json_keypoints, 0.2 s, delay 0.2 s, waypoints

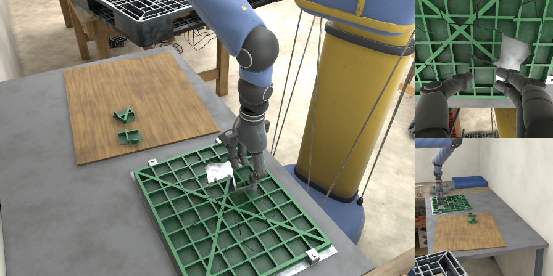R 648 42 55, 0 -1 -100, -39 -92 0, 46, tips 0 -35 176, 15 34 178, -15 34 178. Base. Camera 1216 430 754, -55 -52 -65, -68 73 0
{"arm": {"points": [648.0, 42.7, 175.2, 661.1, 72.5, 55.1, 635.0, 11.5, 55.4], "thumb": [0.0, -34.8, 176.4], "index": [15.2, 33.8, 177.9], "middle": [-15.2, 34.2, 177.8]}, "base": [0.0, 0.0, 0.000]}

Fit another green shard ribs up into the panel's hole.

{"arm": {"points": [648.7, 44.2, 170.6, 659.9, 67.8, 50.5, 638.6, 19.8, 50.6], "thumb": [0.0, -24.7, 174.0], "index": [15.2, 26.2, 176.2], "middle": [-15.2, 25.5, 176.0]}, "base": [-0.3, 0.7, 0.000]}
